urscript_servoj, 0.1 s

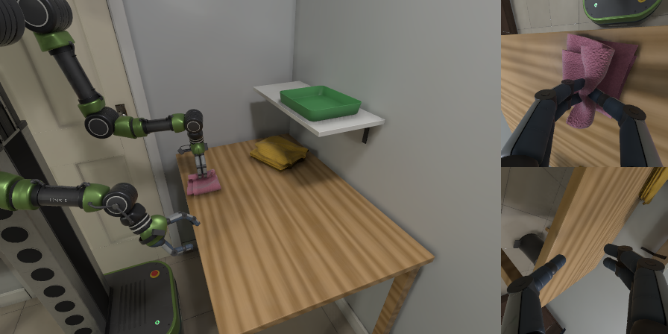R joints 11 -36 114 -15 -53 -33, 371 -266 855, 83 10 -54, 41 56 72, 56, tips 0 -37 146, 12 36 146, -12 36 147. L joints -14 4 90 -13 -95 -81, 472 86 838, -3 -45 -89, 6 89 -45, 2, tips 0 13 143, 12 -5 147, -12 -8 146. Torso joints 719. Base. Camera 367 -887 1457, 27 81 -52, 94 -33 -3
servoj([0.2004, -0.6330, 1.9935, -0.2600, -0.9245, -0.5699]) # right
rq_move(142) # right
set_thumb([0.000, -0.037, 0.146]) # right
set_index([0.012, 0.036, 0.146]) # right
set_middle([-0.012, 0.036, 0.147]) # right
servoj([-0.2410, 0.0621, 1.5628, -0.2262, -1.6619, -1.4116]) # left
rq_move(250) # left
set_thumb([0.000, 0.013, 0.143]) # left
set_index([0.012, -0.005, 0.147]) # left
set_middle([-0.012, -0.008, 0.146]) # left
set_torso([0.719])
set_base([0.000, 0.000, 0.0000])

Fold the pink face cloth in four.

rq_move(141) # right
set_thumb([0.000, -0.038, 0.146]) # right
servoj([-0.2005, 0.0694, 1.5268, -0.1949, -1.6144, -1.4732]) # left
rq_move(255) # left
set_thumb([0.000, -0.021, 0.121]) # left
set_index([0.012, 0.026, 0.127]) # left
set_middle([-0.012, 0.019, 0.130]) # left
